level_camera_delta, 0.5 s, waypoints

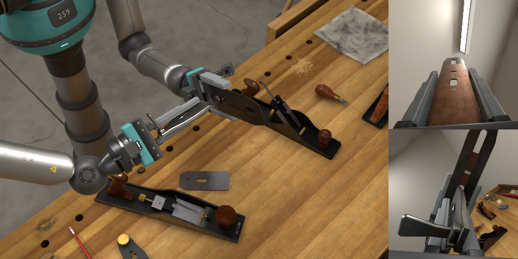R -22 678 568, 83 -13 54, 48 66 -58, 12. L 38 664 572, 41 -55 -73, -26 -84 48, 52. Camera 1080, -3 79 61, 100 4 0

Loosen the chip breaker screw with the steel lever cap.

R503500503500500500488 L500499500500500499490
